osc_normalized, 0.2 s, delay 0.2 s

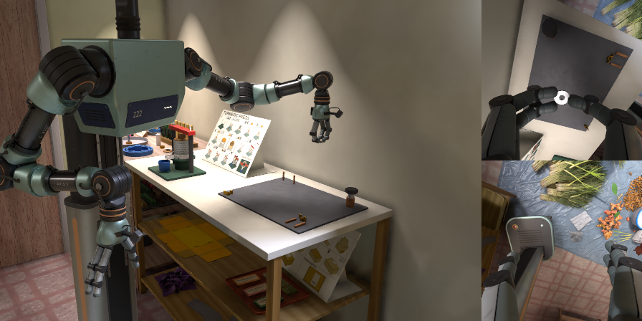R 185 -260 888, 0 -6 -100, 1 -100 6, 126, tips 0 -75 146, 12 74 147, -12 74 147. L 449 589 1073, 0 0 -100, -21 -98 0, 13, tips 0 17 130, 12 -13 131, -12 -13 130. Base. Camera 839 -931 1426, -41 87 -27, 90 43 1

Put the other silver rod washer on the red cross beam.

[0.000, 0.000, 0.000, 0.000, 0.000, 0.000, -1.00, 0.000, 0.000, 0.000, 0.000, 0.000, 0.000, 0.000, 0.000, 0.000, 0.005, 0.001, -0.001, 0.000, 0.000, 0.000, 1.00, 0.000, 0.000, 0.000, 0.000, 0.000, 0.000, 0.000, 0.000, 0.000, 0.000, 0.000, 0.000]
